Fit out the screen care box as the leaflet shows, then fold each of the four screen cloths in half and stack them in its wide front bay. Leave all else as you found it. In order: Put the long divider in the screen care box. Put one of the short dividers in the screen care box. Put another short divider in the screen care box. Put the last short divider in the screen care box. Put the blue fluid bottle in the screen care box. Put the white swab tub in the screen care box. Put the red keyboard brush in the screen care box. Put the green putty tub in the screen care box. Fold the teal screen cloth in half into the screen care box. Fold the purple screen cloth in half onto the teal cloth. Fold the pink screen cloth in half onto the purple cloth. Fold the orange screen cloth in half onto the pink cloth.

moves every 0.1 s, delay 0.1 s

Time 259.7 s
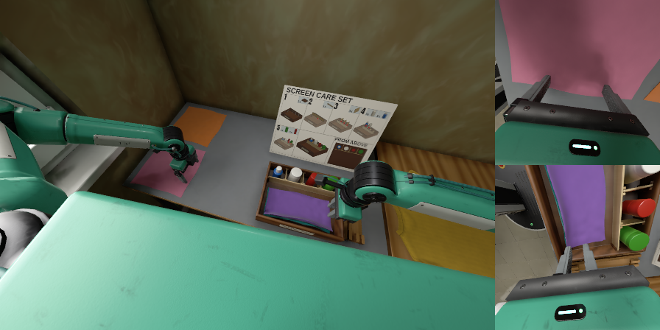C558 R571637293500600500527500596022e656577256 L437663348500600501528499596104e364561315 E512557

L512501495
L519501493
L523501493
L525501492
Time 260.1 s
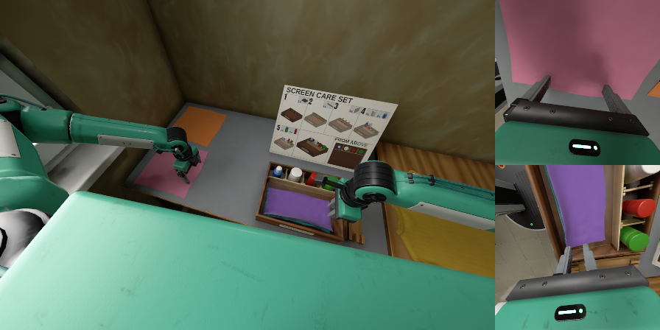C558 R571637293500600500527500596022e656577256 L443663347500600501528499596104e368562320 E512557

L526501491e518504518
L526501491e521504519
L525501491e521504518
L525501491
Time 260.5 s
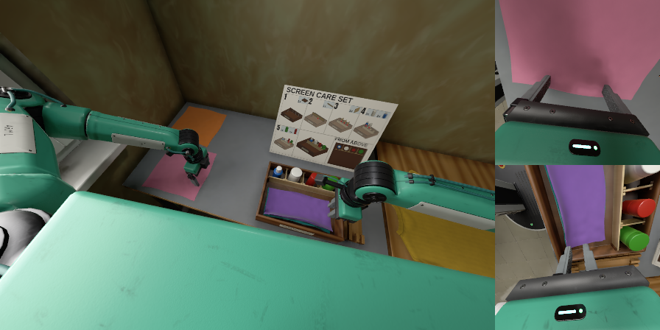C558 R571637293500600500527500596022e656577256 L453663344500600501528499596104e375563327 E512557

L526501491
L526501491
L526501491
L525501491
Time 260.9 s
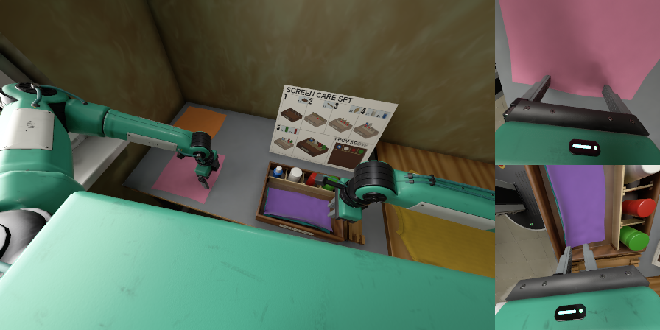C558 R571637293500600500527500596022e656577256 L464663341500600501528499596104e384566333 E512557

L525501491
L525501492e524505514
L525501492e525504514
L525501491e525504513
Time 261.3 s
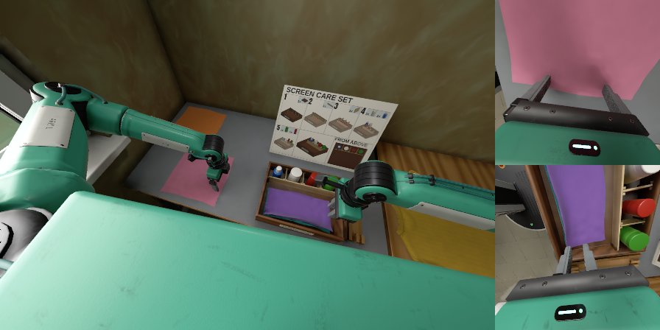C558 R571637293500600500527500596022e656577256 L475663338500600501528499596104e393568338 E512557

L526501491e525506512
L525501492
L525501492
L525501492
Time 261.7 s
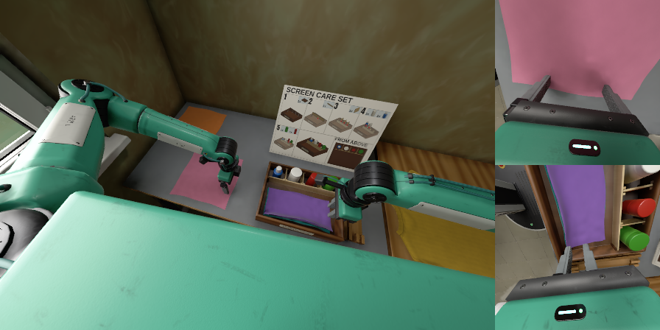C558 R571637293500600500527500596022e655577256 L486663335500600501528499596104e403570343 E512557

L525501491
L525501491
L524501492
L515501495
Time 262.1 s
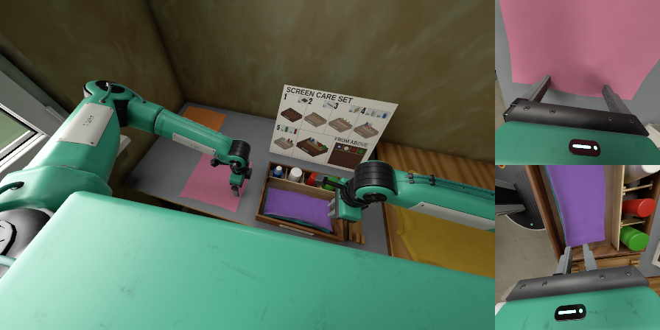C558 R571637293500600500527500596022e655577256 L497663332500600501528499596104e414573346 E512557

hold
hold
hold
R489500507500500500505 L496489499499500500494
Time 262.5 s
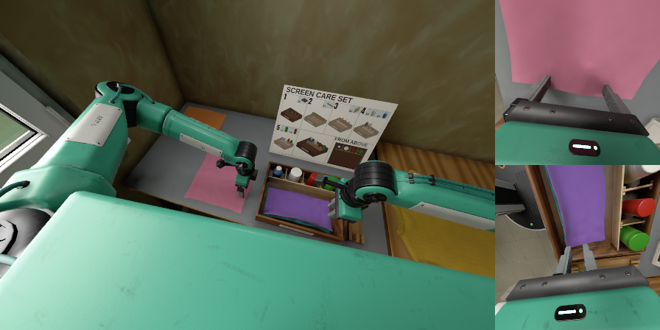C558 R571637293500600500527500596022e655577256 L499663331500600501528499596104e415573346 E512557

R477501515500500500508 L492479501499500500490
R464502520 L482482505500500500487e482484497
R456503522500501500504 L472491508500500500488e474487493
R452504523 L467494508e469489490
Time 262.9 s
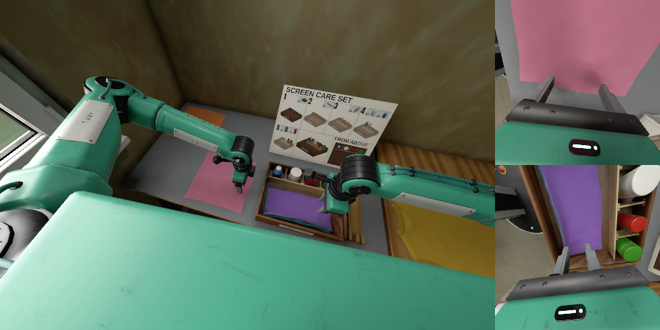C558 R559638300500600500527500596034e645583274 L494657333500600500528500596083e407568344 E512557

R452504523500500500503 L466495508500500500492
R453503523 L467495508
R453503523500500500503e457509540 L468494509500500500492
R453504523e456507536 L468495508
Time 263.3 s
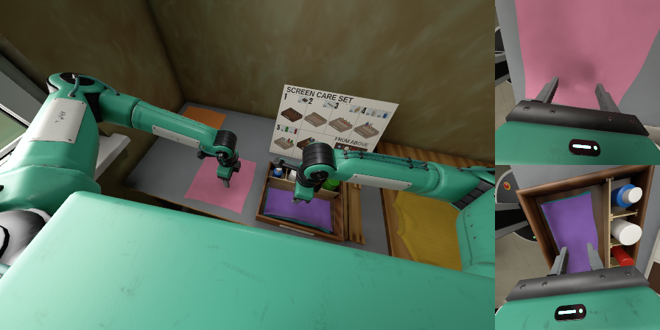C558 R539640310500600499528500596040e627589294 L480655337500600500528500596067e393564338 E512557

R453504523501500501503e456506532 L468496508500500500491
R453504523 L468496509
R454503523501501500503 L468494509500500501492
R453503523 L468494508
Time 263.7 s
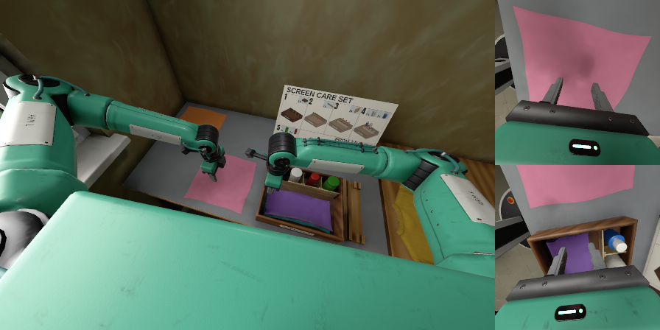C558 R519642321500600500528500596046e607592307 L466653341501600500528500596050e380561330 E512557

R456505521 L470496508
R466513516500500501500 L478499506
R477521510 L487502504500500500497
R484525507 L492503502
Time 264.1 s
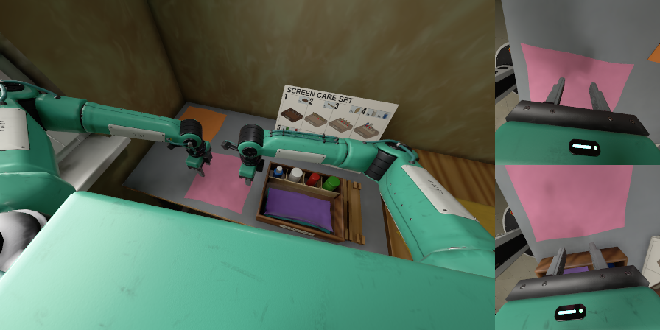C558 R502646329501600499529501596046e592595312 L455653344500600500528500596046e373560324 E512557

R486524506 L492503502
R491514503
R497504500 L498500499
hold
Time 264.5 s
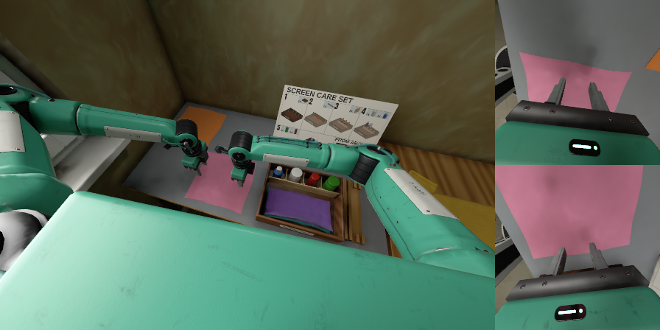C558 R497654332500600499529500596046e588598312 L452654345500600500528500596046e371560322 E512557

hold
hold
hold
R502499498
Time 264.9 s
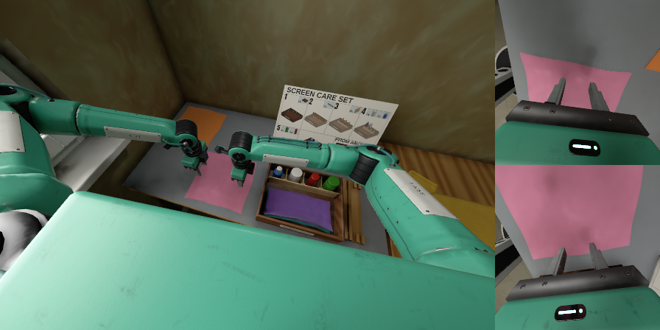C558 R497654332500600500529500596046e588598312 L452654345500600500528500596046e371560322 E512557

R503499498
hold
hold
hold
R501514500 L502513500e506503506
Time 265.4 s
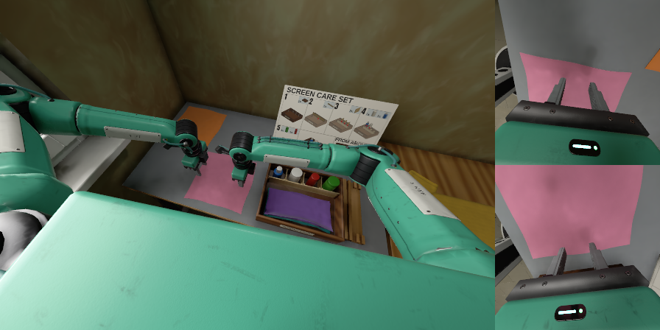C558 R498654332500600500529500596046e588598312 L452654345500600500528500596046e371560322 E512557

R503526501 L503526500e511508510
R503523501 L503522500e510510508
R502511500 L502510500
R500505498 L500505499
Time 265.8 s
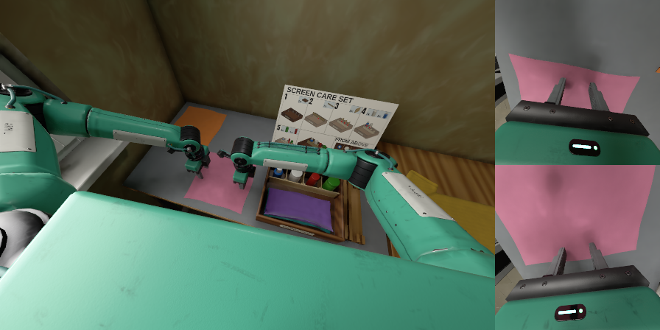C558 R498663332500600499529501596046e588602310 L453662345500600500529500596046e374563324 E512557

R500504498 L500504498
L501502499
hold
L501502499500500500500
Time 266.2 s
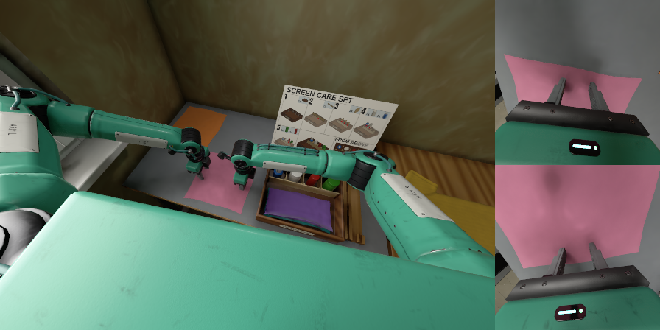C558 R498664332500600500528500596046e588602310 L453663346500600500528500596046e374563325 E512557

hold
hold
R501501499500499500493 L501501499499500500493
hold
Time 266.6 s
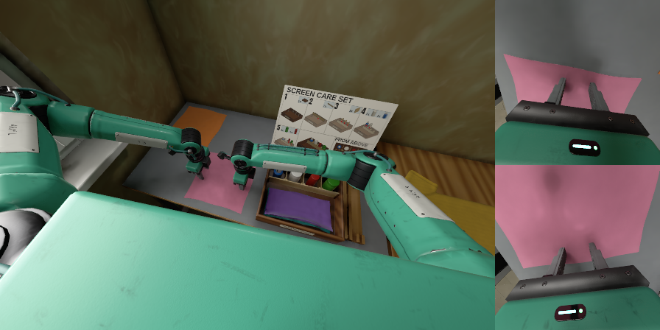C558 R498664332500600500528500596046e588602310 L453663346500600501528499596043e374563325 E512557

hold
R500501499500500501504 L500501498500500500500
hold
hold
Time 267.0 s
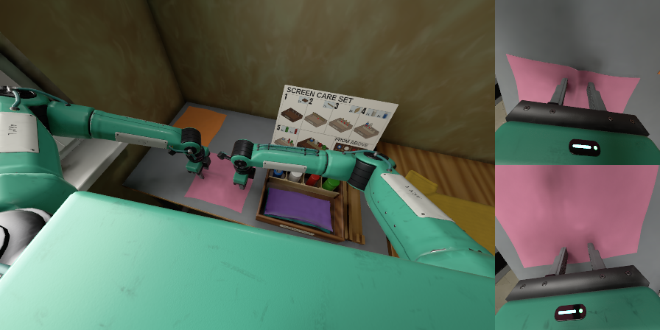C558 R498664332500600500528500596040e588602310 L453663346500600501528499596039e374563325 E512557

R501501499500500500493 L500501498499500500494
hold
hold
hold
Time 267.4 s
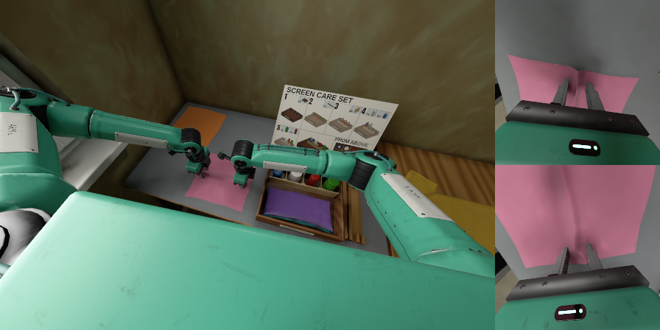C558 R498664332500600500528500596033e588602310 L453663346500600500528499596034e374563325 E512557

R500501499500500500494 L501501499500500500494
hold
hold
R501501499500500500495 L500501499499500500494
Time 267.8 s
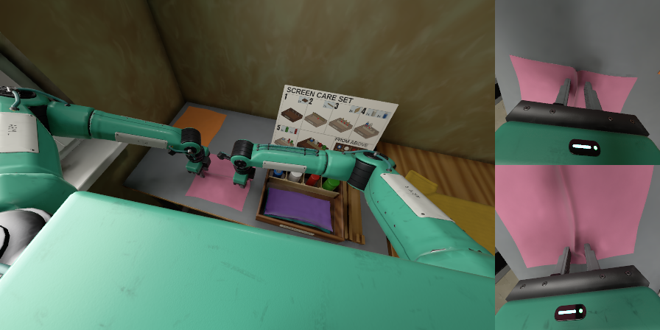C558 R498664332500600500528500596028e588602310 L453663346500600501528499596028e374563325 E512557

hold
hold
R501501499500501500493 L500502498500500500494
hold
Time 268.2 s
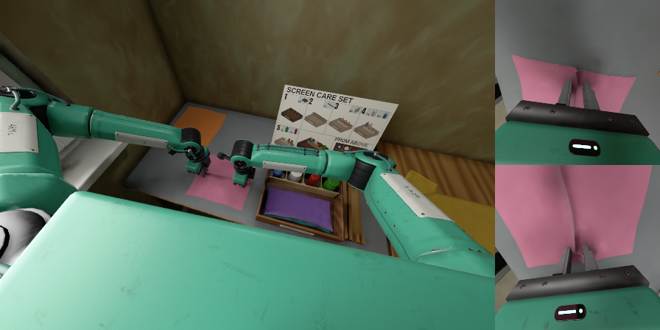C558 R498664332500600500528500596016e588602310 L453663346501600500528499596016e374563325 E512557

hold
R501501499500500501494 L500501498500500501494
hold
hold
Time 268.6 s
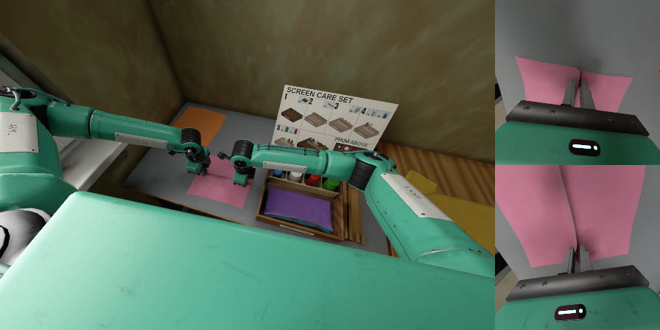C558 R498664332500600500528500596011e588602310 L453663346500600501528499596011e374563325 E512557

hold
R501501499500500500497 L501501499499500500497
L501501499499500500497
hold
